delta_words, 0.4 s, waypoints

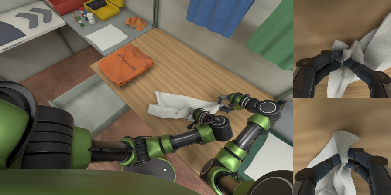R 430 684 340, -18 94 28, 50 34 -80, 0, tips 0 -8 143, 12 8 145, -12 9 145. L 278 698 253, 17 96 22, -54 -10 83, 1, tips 0 9 143, 12 -8 144, -12 -10 145. Base. Head 15 60. Camera 1557, 0 87 50, 100 0 0

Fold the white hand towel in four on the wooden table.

R left 26 up 51 away 20 tipaway 2 cw 1 tipright 2t500503499i500497499m500497499 L left 25 up 40 away 14 tipaway 6 tipright 2 close 1t500488494i500510496m500510496 E500500
